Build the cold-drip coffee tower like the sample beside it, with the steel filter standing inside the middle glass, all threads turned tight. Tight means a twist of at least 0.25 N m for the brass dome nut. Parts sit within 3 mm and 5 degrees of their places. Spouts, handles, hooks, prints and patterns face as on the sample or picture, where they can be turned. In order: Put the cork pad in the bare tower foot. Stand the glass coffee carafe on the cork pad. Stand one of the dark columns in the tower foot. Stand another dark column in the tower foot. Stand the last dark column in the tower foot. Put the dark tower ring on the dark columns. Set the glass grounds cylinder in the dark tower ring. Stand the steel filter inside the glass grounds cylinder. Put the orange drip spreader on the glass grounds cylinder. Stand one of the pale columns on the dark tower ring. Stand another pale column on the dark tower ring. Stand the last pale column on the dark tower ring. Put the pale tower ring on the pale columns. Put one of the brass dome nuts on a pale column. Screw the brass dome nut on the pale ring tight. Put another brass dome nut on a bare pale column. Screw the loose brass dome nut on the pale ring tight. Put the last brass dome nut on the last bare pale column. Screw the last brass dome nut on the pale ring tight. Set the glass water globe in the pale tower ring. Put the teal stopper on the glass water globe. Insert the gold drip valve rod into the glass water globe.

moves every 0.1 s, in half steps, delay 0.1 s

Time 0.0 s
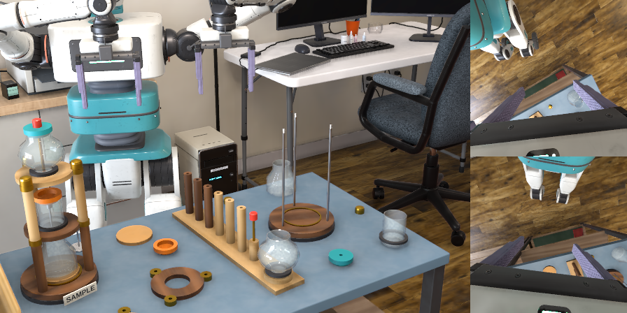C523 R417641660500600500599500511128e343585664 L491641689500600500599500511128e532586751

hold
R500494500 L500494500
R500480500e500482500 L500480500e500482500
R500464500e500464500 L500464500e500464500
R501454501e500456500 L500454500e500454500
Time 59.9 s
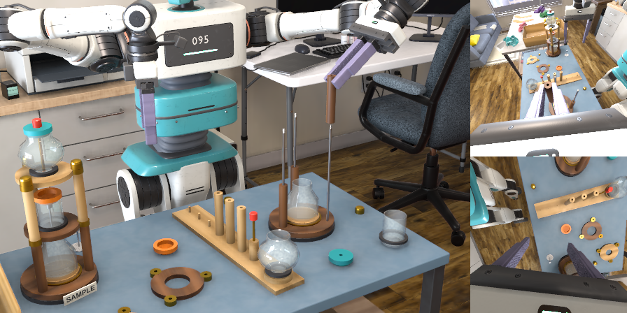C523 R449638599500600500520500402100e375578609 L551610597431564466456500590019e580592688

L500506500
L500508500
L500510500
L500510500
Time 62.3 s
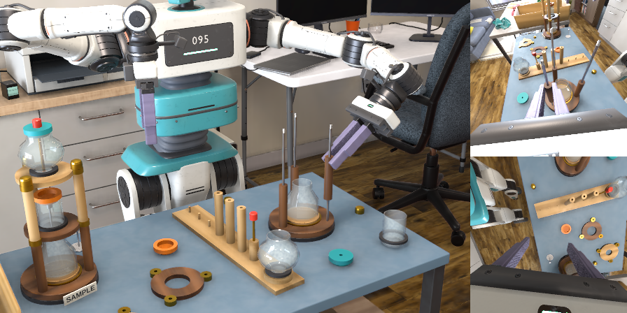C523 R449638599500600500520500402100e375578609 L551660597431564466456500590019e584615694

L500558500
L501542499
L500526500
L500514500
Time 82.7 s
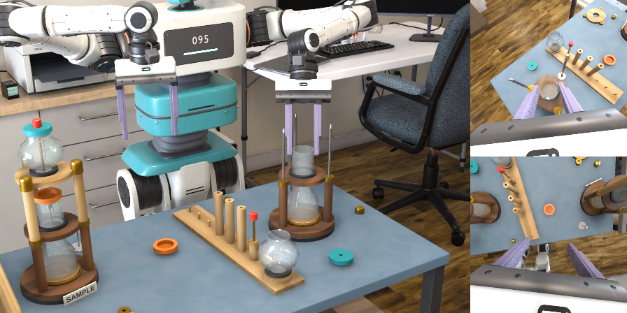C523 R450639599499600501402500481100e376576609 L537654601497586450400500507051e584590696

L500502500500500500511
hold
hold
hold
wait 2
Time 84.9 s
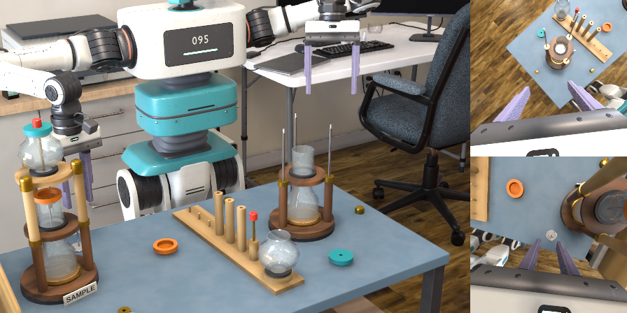C523 R408674581501600500423500436041e348604627 L560629641498597475400500507100e590583724

R497524497 L576526574524500496500e505514542
L576526574523500497500
L571522573518500499500
R501498501 L570520569514500497500
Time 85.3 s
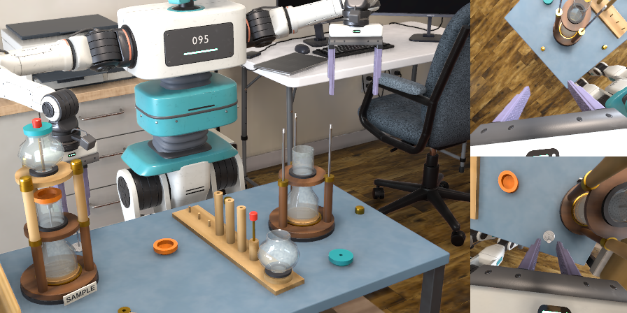C523 R406681581501600500424501435041e347605627 L576635658499600493400500507100e592588734

L557516556510500499500
L538510539
L520504520
L507500507
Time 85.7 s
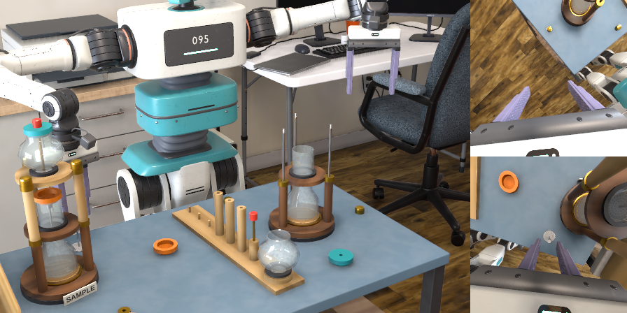C523 R407681581501600500424500435041e347605627 L589639670499600500400499507100e592593743

hold
L500500500501500499500
hold
R500504500
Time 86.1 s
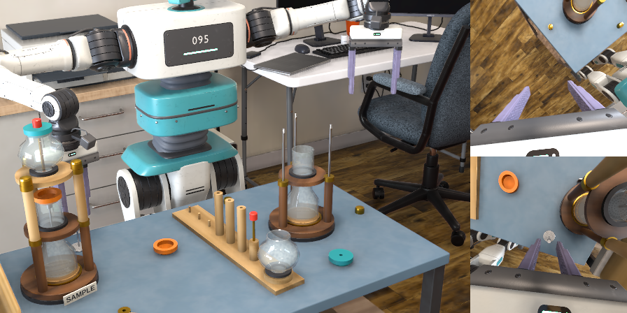C523 R407681581501600500424500435041e347605627 L589639671500600500400500507100e592593743

R499512499499500501500
R499522499
R497528500
R497528500
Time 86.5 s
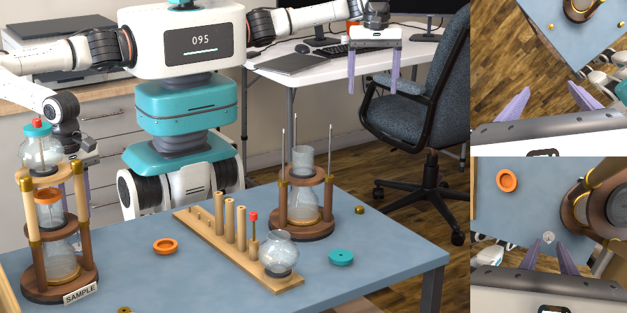C523 R407683581500600499424500435041e348605627 L589639671500600501400500507100e592593743

R500520500
R500512500
R500506500
hold
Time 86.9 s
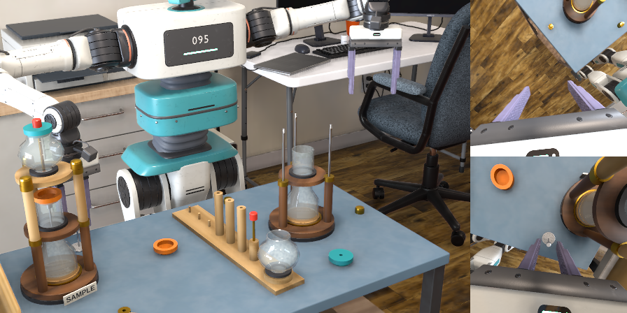C523 R406688581500600499424500435041e348605626 L589639671500600500400500507100e592593743

hold
R500500500500500500460
hold
hold
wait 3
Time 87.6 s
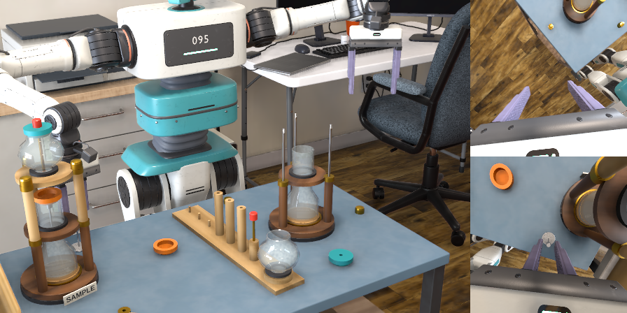C523 R406688581500600499424500435020e348605626 L589639671500600500400500507100e592593743

hold
hold
R500492500
R501478501
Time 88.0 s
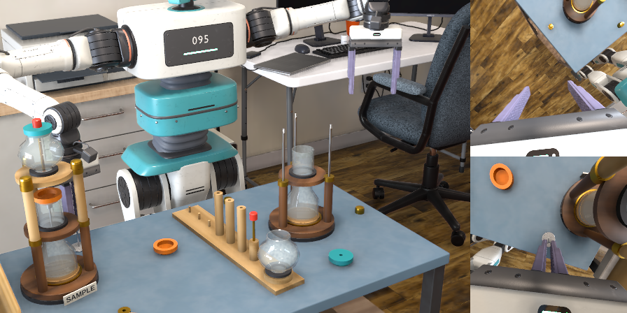C523 R406688581500600499424500435010e348605626 L589639671500600500400500507100e592593743

R514462511
R534444526
R551438540501500501500
R566442547
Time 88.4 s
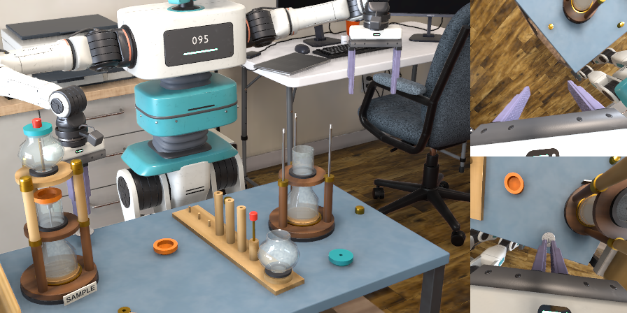C523 R411678584500600499424499435010e348605626 L589639671500600501400500507100e592593743

R576448549
R583450547
R586454545
R587458543
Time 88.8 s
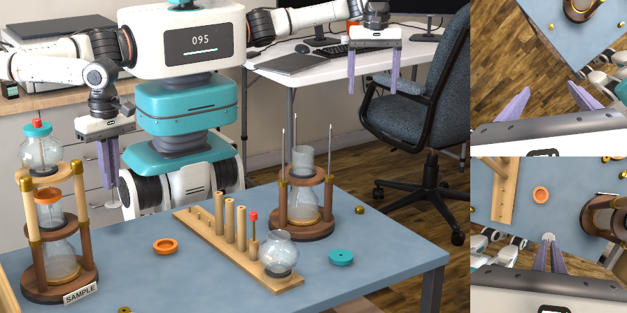C523 R428667595499600499424499435010e355599618 L589639671500600501400500507100e592593743

R589460539e570448454
R593462535e581444457
R594462531e588450461
R594462528e591456467
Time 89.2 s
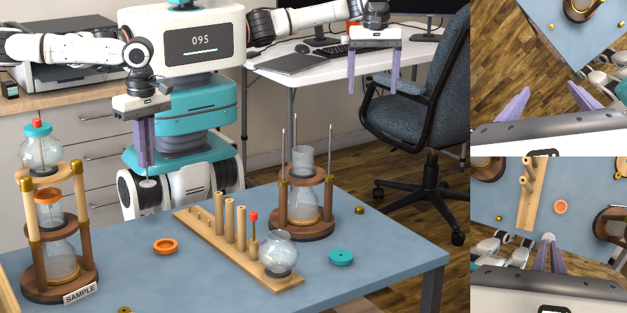C523 R448658604499600500424499435010e371587607 L589639671500600501400500507100e592593743

R596464524e595458474
R599466521e598460483
R600468517
R602468512
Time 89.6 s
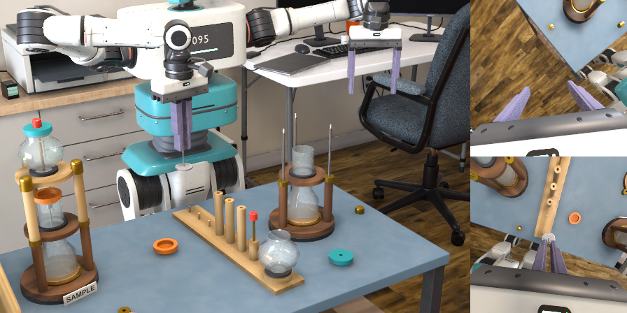C523 R470650609499600500424499435010e393578601 L589639671500600501400500507100e592593743

R600470508
R600470505
R602472501
R602472495
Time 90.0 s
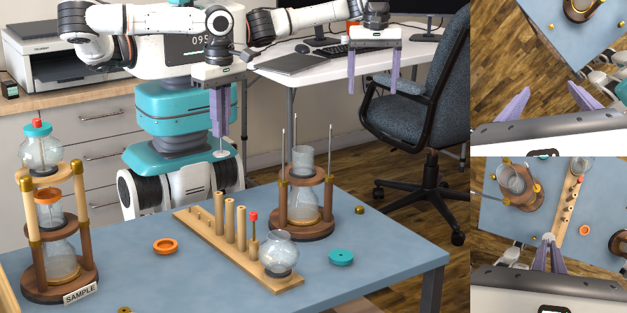C523 R492643610499600500424499435010e416573601 L589639671500600501400500507100e592593743

R602474490
R602476487
R602478481
R602480476
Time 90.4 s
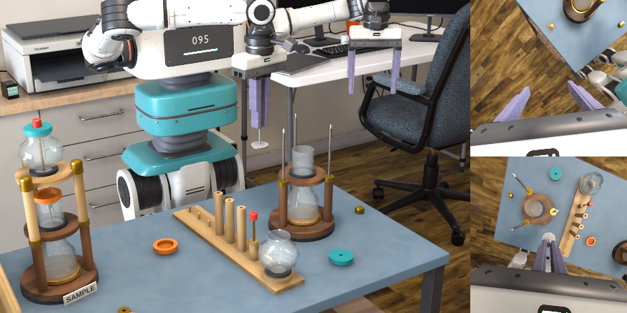C523 R515637608499600501424500435010e438573607 L589639671500600501400500507100e592593743

R594486473
R579492472
R555500476
R530510485
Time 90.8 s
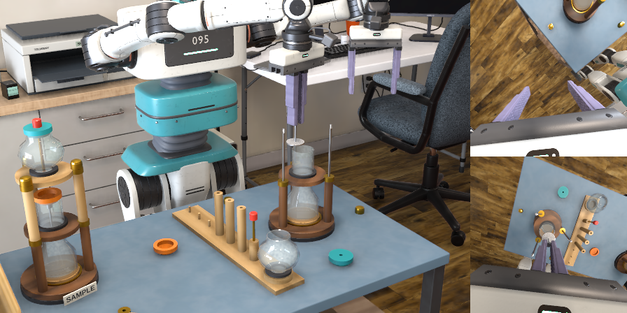C523 R534635604499600501424500435010e460578619 L590639671500600501400500507100e592593743

R510512490
hold
R500502497
hold
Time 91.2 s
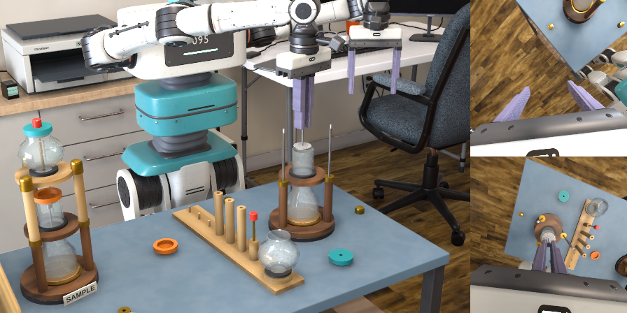C523 R537636602500600500424500435010e465581622 L589639671500600501400500507100e592593743

hold
hold
R500502500
R501502501
R501504501
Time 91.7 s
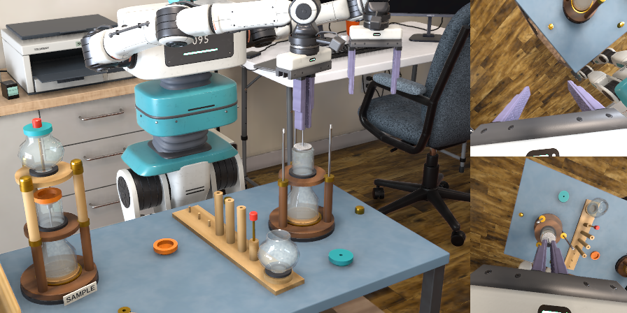C523 R537637602500600500424500435010e466581622 L589639671500600500400500507100e592593743

R500506503
R499510501
R499510499
R500508500
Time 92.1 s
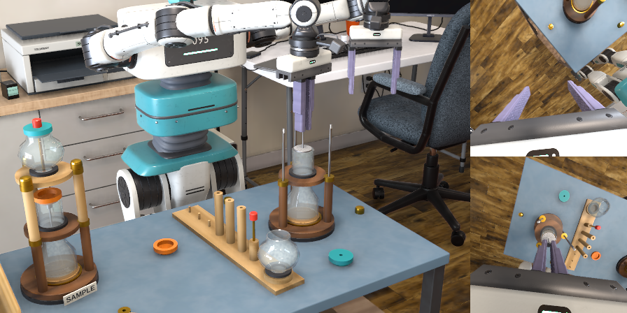C523 R537638602500600500424500435010e465581622 L589639671500600500400500507100e592593743

R500506500
R500504500
hold
hold
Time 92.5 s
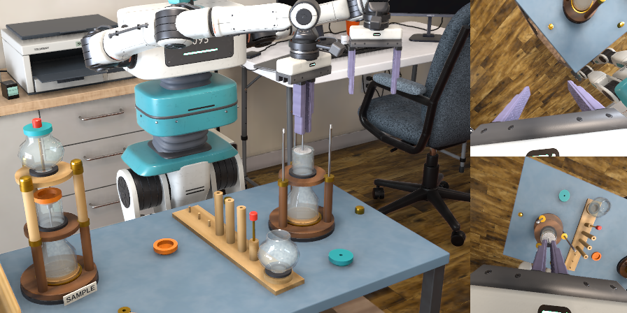C523 R537640602500600500424500435010e465582621 L589639671500600500400500507100e592593743

R500512500
R500528500
R500548500
R500560500500500497500
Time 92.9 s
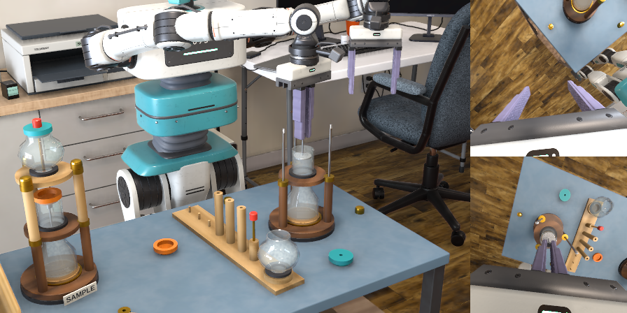C523 R537644602500600500424499435010e464583620 L589639671500600500400500507100e592593743

R500552500
R499536499
R500524500 L500500500
R500514500
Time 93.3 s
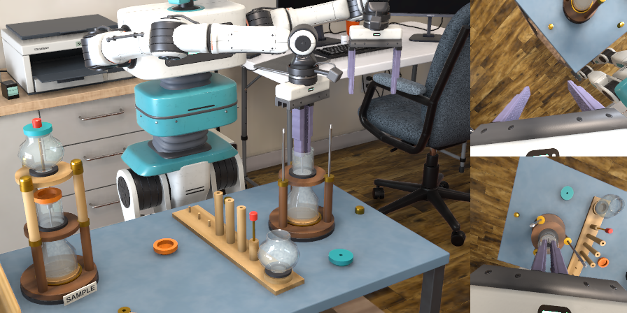C523 R537654602501600500424500435010e462587616 L589639671500600500400500507100e592593743

hold
R500502500
hold
hold
R500502500500500500510
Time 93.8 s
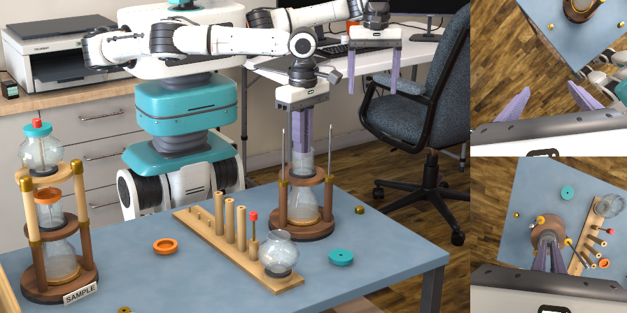C523 R537655602501600500424500435010e462588616 L589639671500600500400500507100e592593743

R500502500500500500505
hold
hold
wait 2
R500492500
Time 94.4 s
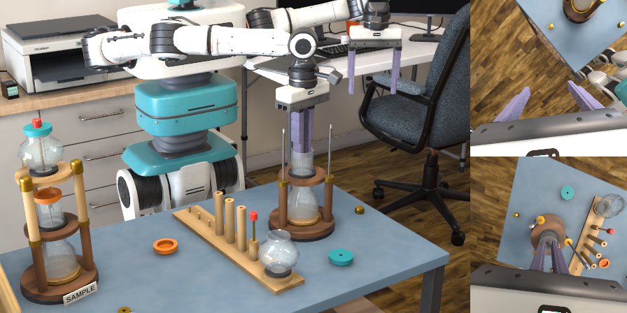C523 R537655602501600500424500435015e462588616 L589639671500600501400500507100e592593743

R500478500
R500462500
R500450500
R490456504
